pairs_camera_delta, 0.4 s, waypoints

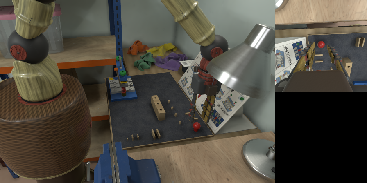R 239 96 776, 0 84 55, -98 10 -16, 44. Camera 551, 0 -84 -55

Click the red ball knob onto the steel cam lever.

position x=+1 y=+19 z=+14
